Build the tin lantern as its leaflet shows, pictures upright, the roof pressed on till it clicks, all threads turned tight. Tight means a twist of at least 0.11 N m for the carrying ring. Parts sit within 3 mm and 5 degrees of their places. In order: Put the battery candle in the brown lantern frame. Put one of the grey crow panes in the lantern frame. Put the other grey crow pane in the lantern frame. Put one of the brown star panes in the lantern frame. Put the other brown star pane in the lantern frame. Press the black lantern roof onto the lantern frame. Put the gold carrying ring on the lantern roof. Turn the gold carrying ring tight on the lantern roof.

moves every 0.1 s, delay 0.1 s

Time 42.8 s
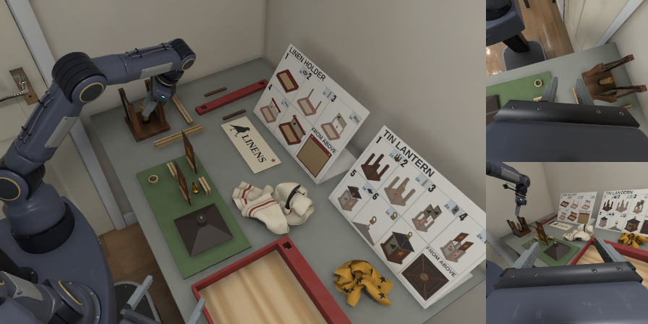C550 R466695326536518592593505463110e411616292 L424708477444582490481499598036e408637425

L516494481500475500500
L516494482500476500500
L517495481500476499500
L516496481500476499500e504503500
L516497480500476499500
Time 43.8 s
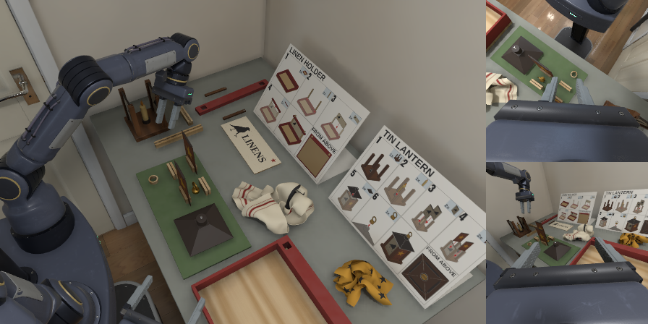C550 R466695326536518592593505463110e411616292 L444705454476583450409499542036e410638424

L514505477499475500500
L512508479499476500500
L509511482499476499500
L507513484499476499500
L504516487499477500500e496493487
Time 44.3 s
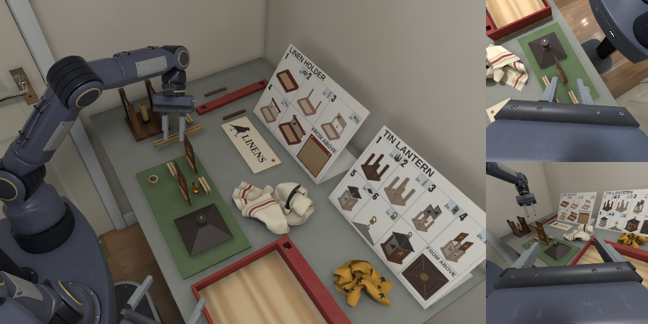C550 R466695326536518592593505463110e411616292 L450710443501582443400500499036e407634417

L502518489499477500500e497494487
L500519491499478499500e496495490
L498519493499480499500
L497517495499483499500
L496514497499487500500
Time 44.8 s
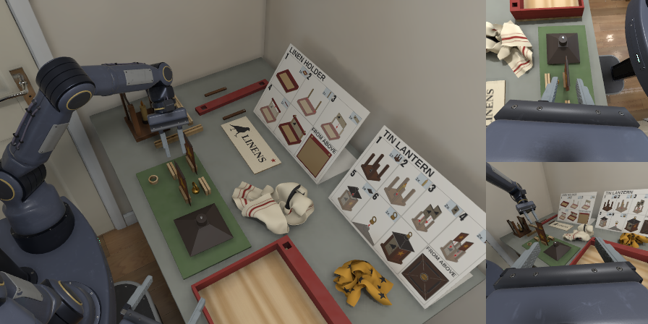C550 R466695326536518592593505463110e411616292 L450720439522581446407500462036e405631412

L497510498499491500500
L498506499500494499500
hold
hold
hold
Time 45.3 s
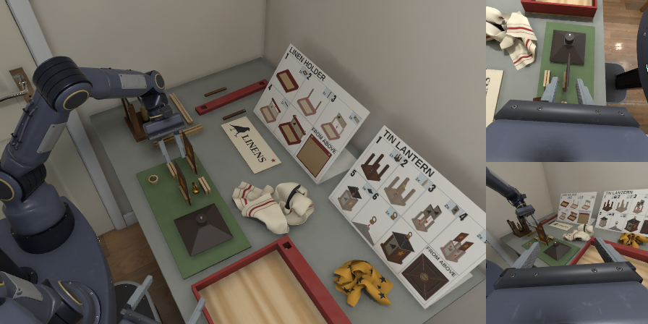C550 R466695326536518592593505463110e411616292 L450723438528580448412501453036e404631412

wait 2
L501506496
L504513492499500501500
L506518488
L506520487500501500464
L505517488e511509495
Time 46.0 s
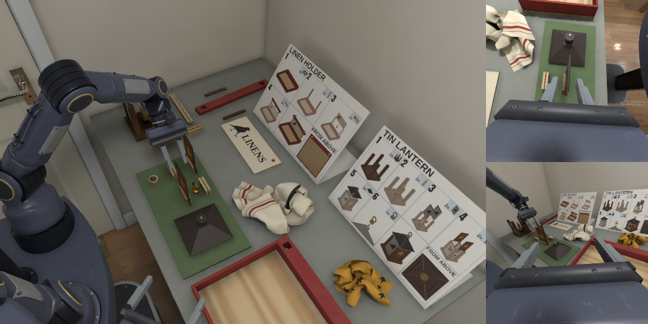C550 R466695326536518592593505463110e411616292 L452728435527580447412499453036e407633412

L503513491
L501507495
hold
hold
hold
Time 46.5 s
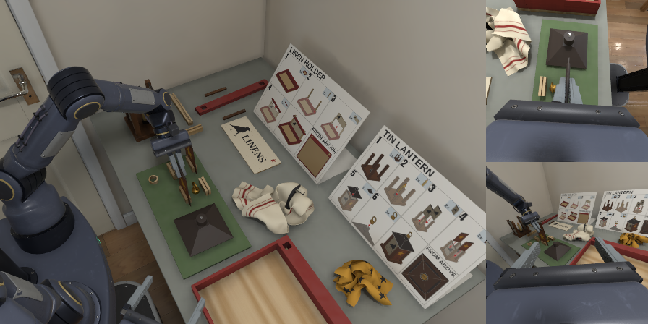C550 R466695326536518592593505463110e411616292 L454734431527580447411500454006e410635410

hold
hold
L499499501
hold
L499499501
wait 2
L499491500
L499482501500499500500
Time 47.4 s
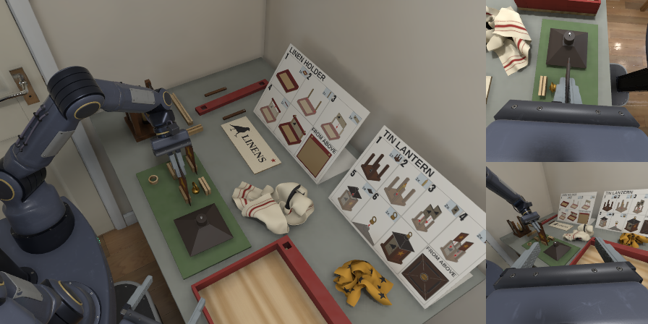C550 R466695326536518592593505463110e411616292 L454733431527580447411499454006e410635410

L497472504500498500500
L494466510500496500500e482485497
L488463522500491500500e479484501
L482465532500487500500e478486506
L479467537499485499500e478487508
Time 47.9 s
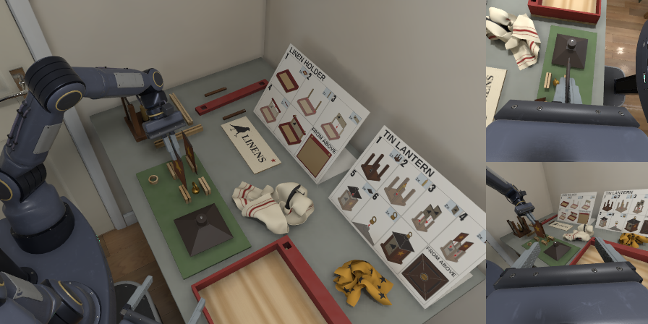C550 R466695326536518592593505463110e411616292 L449716440533581451418499443006e400627410

L479467539499484499500
L479468538500484500500
L479467539500484501500
L479468540500484500500e485493507
L478469541500483500500e488495508
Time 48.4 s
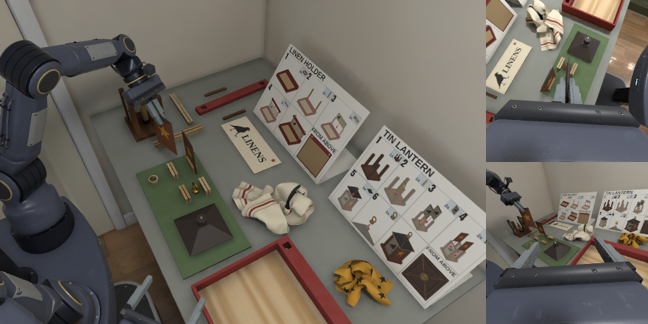C550 R466695326536518592593505463110e411616292 L439699461547580462438499421006e389622414

L478473541500482500500e489496508
L478477540500482500500e490498510
L478481541500481500500e493500510
L478485540500481500500e496501511
L479491537500482500500e499502511
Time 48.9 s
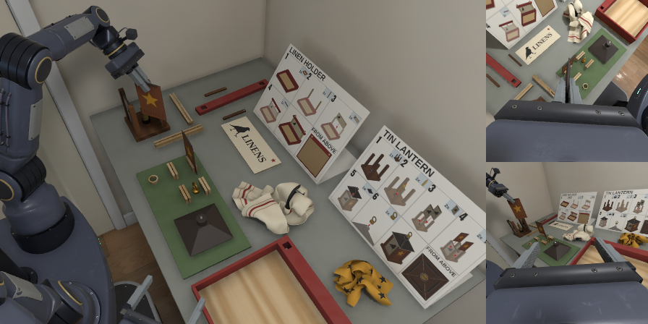C550 R466695326536518592593505463110e411616292 L429688481556580478465499406006e385621418

L480495537500482500500e500503512
L480500537500481500500e502504512
L480503536500481500500e503504512
L480505534501481499500e504505512
L480506534501481500500
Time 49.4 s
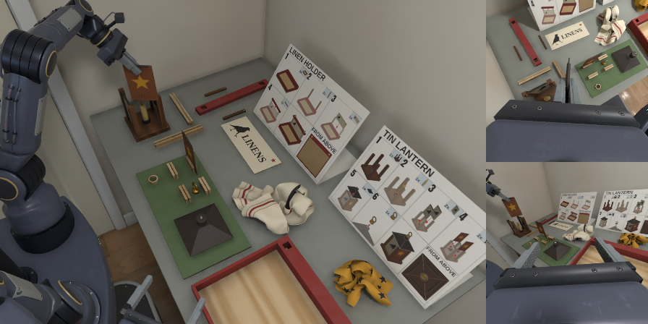C550 R466695327536518592593505463110e411616292 L417688502560580500501498400006e386623426

L480506534500481500500
L481506534500482500500
L480506534500482500500
L480505532500482500500e508510514
L482504528500484500500
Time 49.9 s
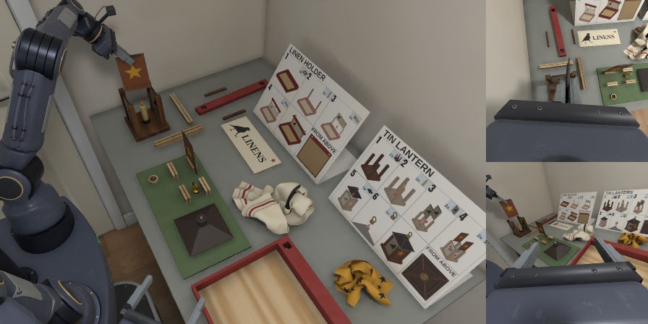C550 R466695327536518592593505463110e411616292 L408691519557580517531498405006e387626433

L486503523501487500500
L489502517501490500500
L493501510500494500500
L496500505500497500500
L498500501
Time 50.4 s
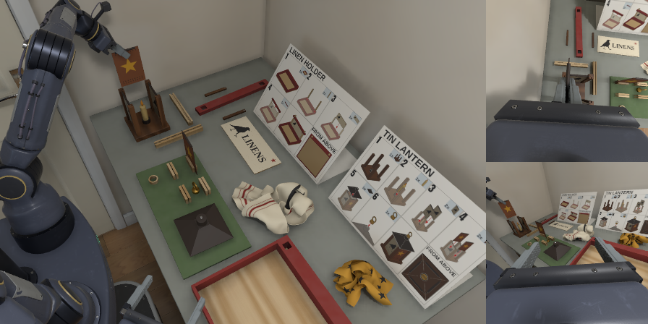C550 R466695327536518592593505463110e411616292 L403693529553580528549498413006e390630438

hold
hold
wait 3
L499498498
hold
hold
